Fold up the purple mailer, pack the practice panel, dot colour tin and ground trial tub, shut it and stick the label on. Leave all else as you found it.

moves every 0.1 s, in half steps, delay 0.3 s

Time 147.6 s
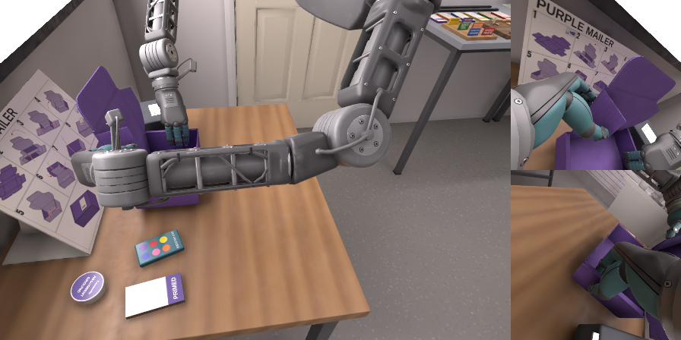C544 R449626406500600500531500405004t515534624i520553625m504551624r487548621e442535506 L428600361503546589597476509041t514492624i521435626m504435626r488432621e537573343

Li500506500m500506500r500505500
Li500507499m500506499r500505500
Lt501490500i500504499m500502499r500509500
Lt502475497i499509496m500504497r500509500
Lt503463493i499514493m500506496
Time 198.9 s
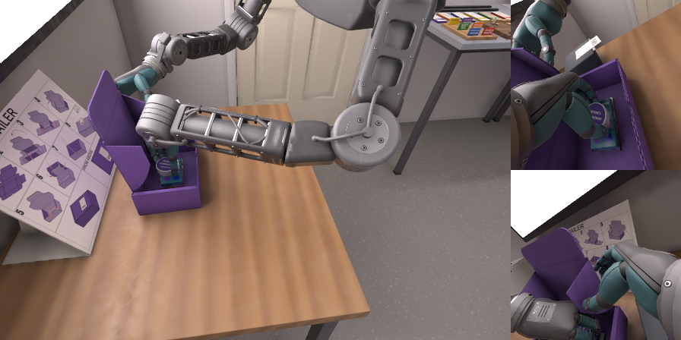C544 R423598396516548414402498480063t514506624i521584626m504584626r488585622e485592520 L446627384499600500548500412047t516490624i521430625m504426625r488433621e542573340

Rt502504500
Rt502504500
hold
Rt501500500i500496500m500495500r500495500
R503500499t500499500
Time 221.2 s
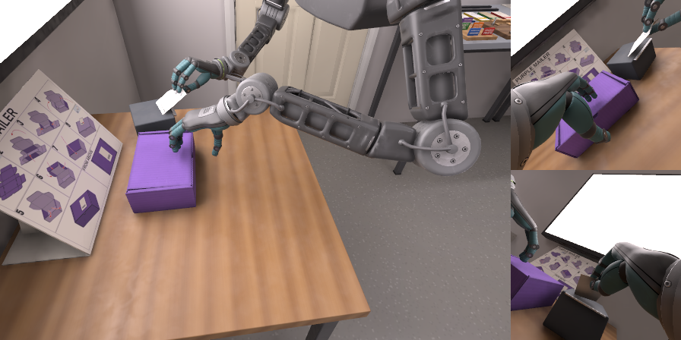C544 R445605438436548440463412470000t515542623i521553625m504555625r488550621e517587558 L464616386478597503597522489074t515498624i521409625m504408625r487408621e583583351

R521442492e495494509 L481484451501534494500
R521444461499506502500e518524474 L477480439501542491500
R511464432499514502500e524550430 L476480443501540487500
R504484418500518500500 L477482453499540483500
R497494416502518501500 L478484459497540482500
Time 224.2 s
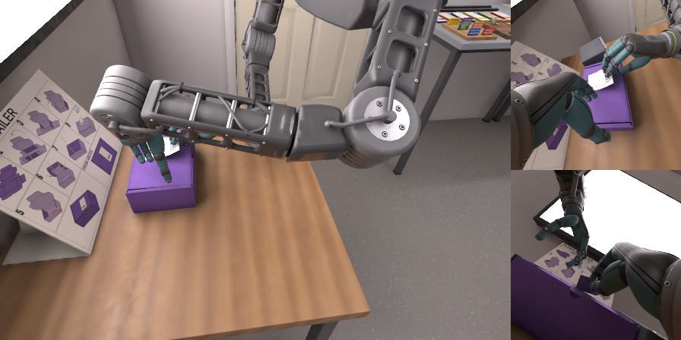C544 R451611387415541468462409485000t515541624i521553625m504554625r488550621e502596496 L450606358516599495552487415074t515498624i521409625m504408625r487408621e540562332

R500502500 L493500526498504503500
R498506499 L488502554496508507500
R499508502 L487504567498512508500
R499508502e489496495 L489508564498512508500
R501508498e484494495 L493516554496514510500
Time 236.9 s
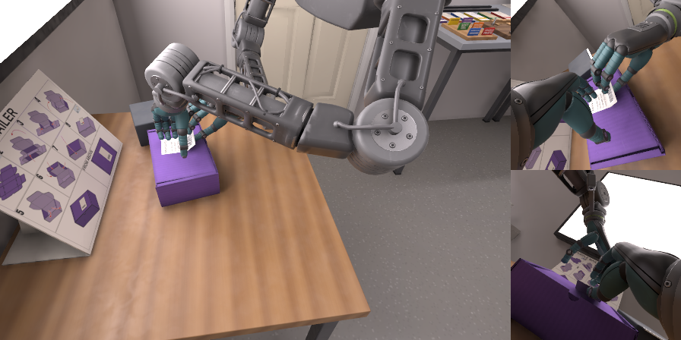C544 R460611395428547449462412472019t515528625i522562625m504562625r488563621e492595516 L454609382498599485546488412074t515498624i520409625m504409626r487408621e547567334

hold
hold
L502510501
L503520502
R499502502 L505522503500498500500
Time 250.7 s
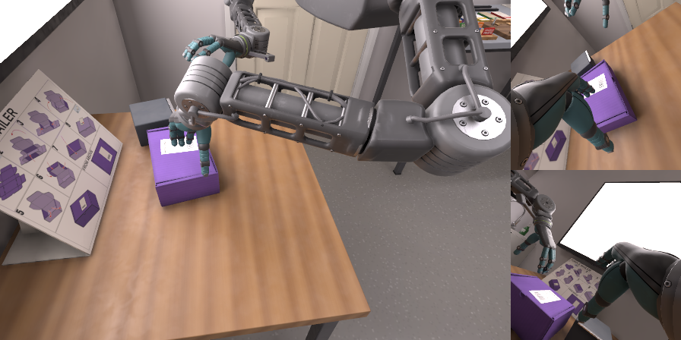C544 R465589432443555439463417460096t515488623i521604625m504607625r488606621e484573561 L468605364492599493547497412096t515512623i521394624m504393625r487393621e567557325

L516484413511500509500e524470491
L509490447
L504498482502498501500
hold
hold
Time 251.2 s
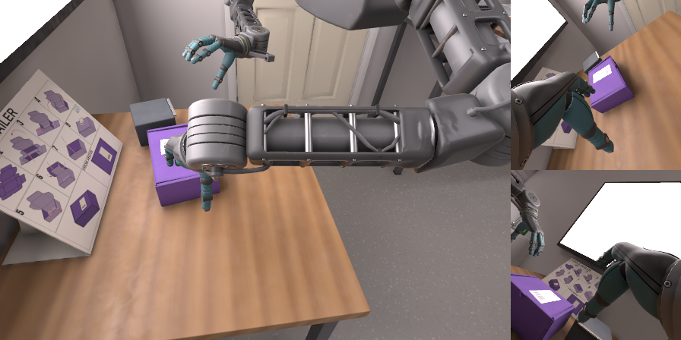C544 R465589432443555439463416460096t515488623i521604625m504607625r488606621e484573561 L472599339484599504546511412096t515512623i521394624m504393625r487393621e576548322

hold
hold
R499500497 L499500502
hold
R499500497
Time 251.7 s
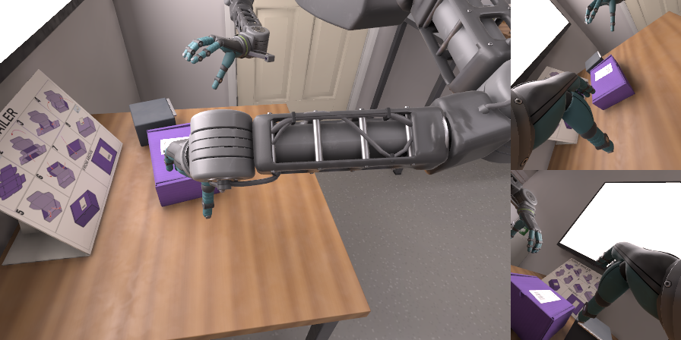C544 R465589432443555439463416460096t515488623i521604625m504607625r488606621e484573561 L472599337484599505547512413096t515512623i521394624m504393625r487393621e576547321

hold
hold
hold
hold
hold
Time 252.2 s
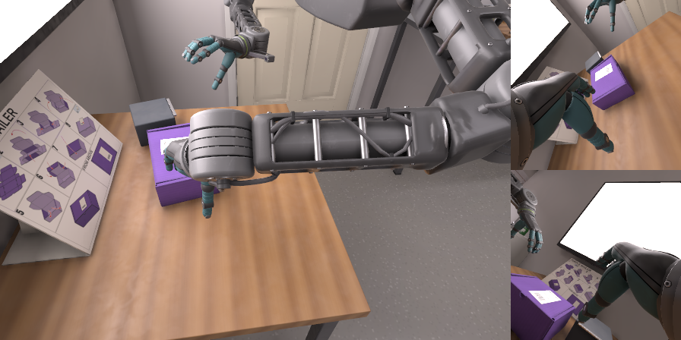C544 R465589431443555439463416460096t515488623i521604625m504607625r488606621e484574560 L472599337484599505547512413096t515512623i521394624m504393625r487393621e576547321

hold
hold
hold
hold
hold
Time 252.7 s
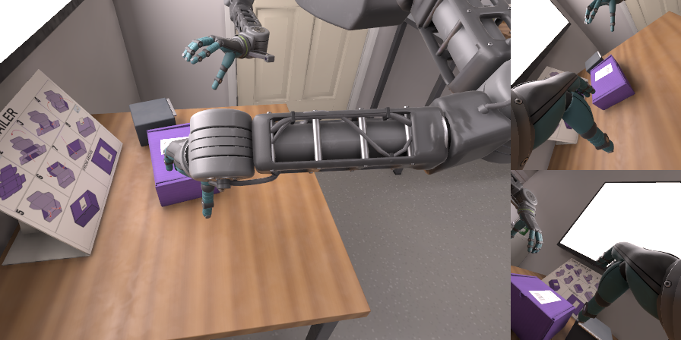C544 R465589431443555439463416460096t515488623i521604625m504607625r488606621e484573560 L472599337484599505547512413096t515512623i521394624m504393625r487393621e576547321

hold
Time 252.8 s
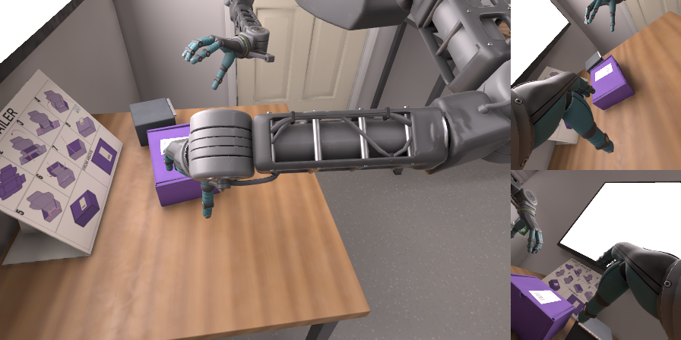C544 R465589431443555439463416460096t515488623i521604625m504607625r488606621e484573560 L472599337484599505547512413096t515512623i521394624m504393625r487393621e576547321

hold
hold
hold
hold
hold
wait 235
done
